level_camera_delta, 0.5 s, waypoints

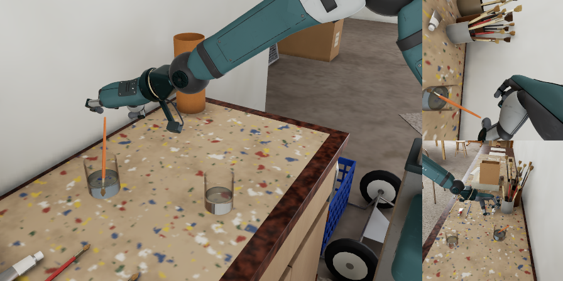R -209 380 781, -30 72 62, -95 -25 -16, 33, tips 15 14 110, 16 80 111, 6 43 74. Camera 589, 0 50 87, 100 0 0

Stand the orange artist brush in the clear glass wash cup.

R512485491495502500501t500500500i500499500m500500500
